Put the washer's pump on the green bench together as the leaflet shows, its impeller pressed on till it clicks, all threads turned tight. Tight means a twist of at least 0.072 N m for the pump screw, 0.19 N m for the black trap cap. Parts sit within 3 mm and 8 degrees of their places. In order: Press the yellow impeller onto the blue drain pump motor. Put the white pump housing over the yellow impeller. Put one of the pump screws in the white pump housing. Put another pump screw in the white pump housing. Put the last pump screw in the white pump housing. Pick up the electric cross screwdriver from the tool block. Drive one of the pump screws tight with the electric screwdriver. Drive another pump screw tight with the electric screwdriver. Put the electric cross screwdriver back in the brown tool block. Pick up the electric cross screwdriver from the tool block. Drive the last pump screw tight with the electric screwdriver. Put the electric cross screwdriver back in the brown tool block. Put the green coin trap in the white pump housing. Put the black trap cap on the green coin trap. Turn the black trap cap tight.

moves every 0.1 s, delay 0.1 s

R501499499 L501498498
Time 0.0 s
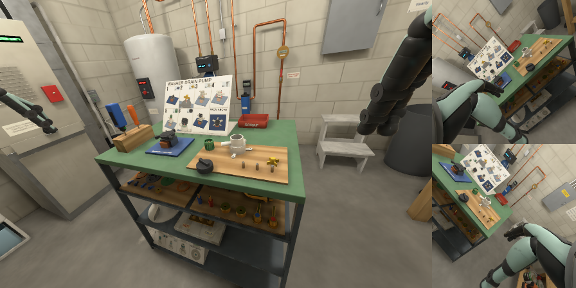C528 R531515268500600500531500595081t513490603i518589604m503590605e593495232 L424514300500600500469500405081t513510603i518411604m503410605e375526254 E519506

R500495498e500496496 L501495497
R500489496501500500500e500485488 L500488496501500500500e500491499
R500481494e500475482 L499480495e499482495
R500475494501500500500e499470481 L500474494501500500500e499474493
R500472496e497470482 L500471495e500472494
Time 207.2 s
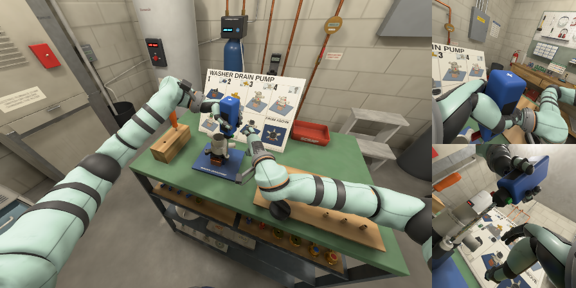C543 R528591351492566575495425566060t512503605i520575606m506575605e602576275 L515562339552546427419499442021t516481603i520446605m505448603e427573308 E510532

L500501499t498479494i498514495
L500502499
hold
L499502499
Lt497480494i498512497m499505498
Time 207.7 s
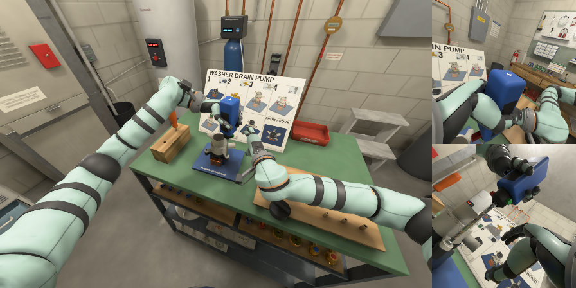C543 R528591351492566575495425566060t512503605i520575606m506575605e602576276 L515562339552546428419499441018t516479602i521448604m505450602e427573309 E510532

hold
hold
Lt496483495i497514496
L499502500
hold
hold
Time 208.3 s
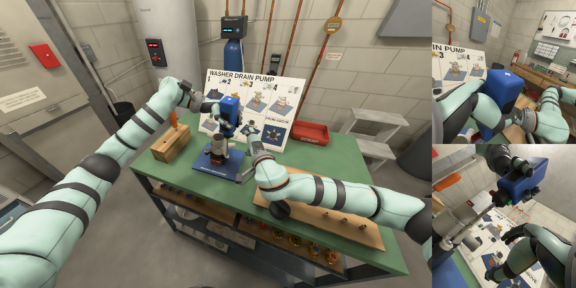C543 R528591351492566575495425566060t512503605i520575606m506575605e602576276 L515562339552546428420499441016t516478602i520447604m505450602e426573309 E510532

L500501500499496500500t495484496m500505499
L500499500499490500500
L500496500500493500500
L500494499
L500492498t496482495
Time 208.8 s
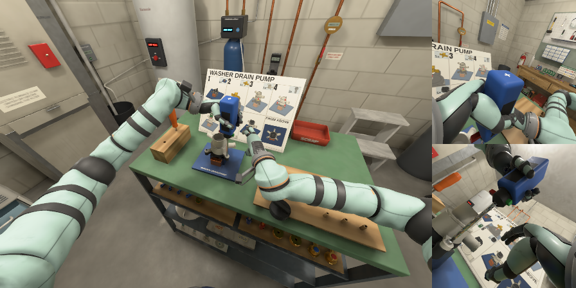C543 R528591351492566575495425566060t512503605i520575606m506575605e602576275 L515561339560545433426498433017t513479602i520447604m505450603e423573307 E510532

L500491497
L502491495
L503491494
Lt502484496
hold
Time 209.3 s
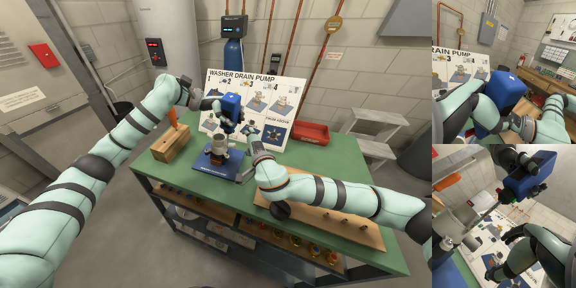C543 R528591351492566575495425566060t512503605i520575606m506575605e602576275 L516558338559545433426499433016t508478602i520447604m505450603e423572307 E510532

L500498499t504484496m500504498
hold
L500497498
L499496498499499499500
L499496498498499497500t504483496m500504499
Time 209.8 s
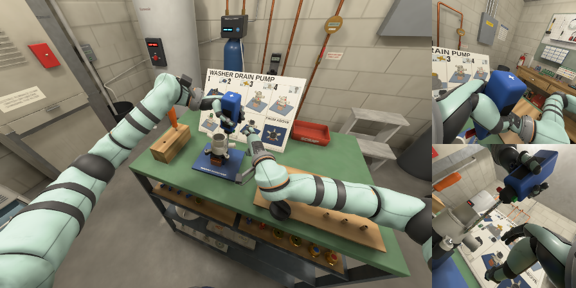C543 R528591351492566575495425566060t512503605i520575606m506575605e602576275 L516557338560544433426498433016t509478602i520447604m505450602e423572307 E510532

L499496498497500496500
L498496498497500497500
L498496498497500497500
L499496497497500497500
L500496497499500498500
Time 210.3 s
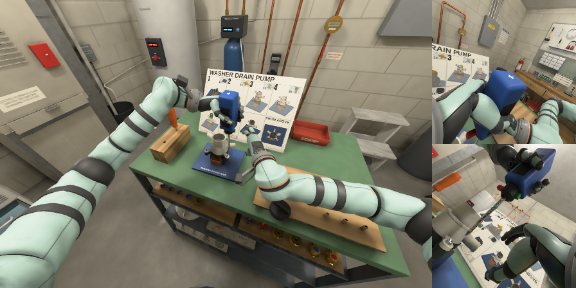C543 R528591351492566575495425566060t512503605i520575606m506575605e602576275 L515556337563536431426499433017t510478602i520447604m505450603e423574306 E510532

L500497498t504483496i498513496
L500498499
hold
L498498498500500500500e503503500
L488496495500499500500
